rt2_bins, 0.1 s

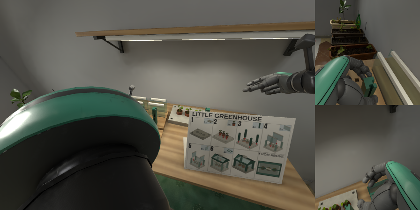R 588 227 368, -12 73 -67, 99 15 -1, 35, tips 15 22 124, 24 72 125, 6 72 125, -10 40 66, -21 39 59. L 174 674 155, 51 48 -71, 70 -71 1, 38, tips 15 -21 124, 24 -74 125, 6 -75 125, -10 -40 66, -21 -39 59. Base. Head 60 35. Camera 64 76 587, 39 70 -60, 86 -51 -4

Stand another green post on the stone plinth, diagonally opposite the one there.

0 128 128 128 128 128 128 161 128 128 128 128 128 128 128 128 128 128 128 128 128 128 128 128 128 128 128 128 128 149 128 128 128 128 128 128 128 128 128 128 128 128 128 128 128 128 128 128 128 128
